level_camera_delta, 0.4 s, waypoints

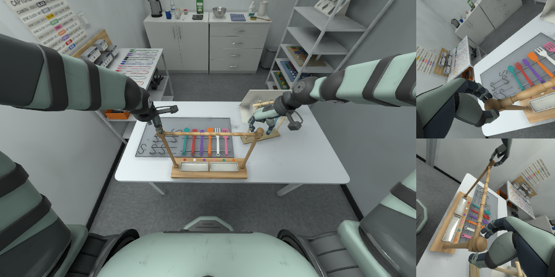R 199 418 329, 15 98 -10, -85 18 49, 43, tips 12 11 105, 20 67 105, 6 67 106, -9 34 55. L -189 417 337, 7 98 -17, 36 -18 -91, 22, tips 13 -22 105, 20 -56 105, 5 -56 106, -8 -36 47. Base. Head 0 55. Camera 807, 0 82 57, 100 0 0

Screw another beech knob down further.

R500500499500400501501t500500500i500500500m500501500r500500499 L500500499501605500485t498492498i500504499m500505498r500501501 B500500500
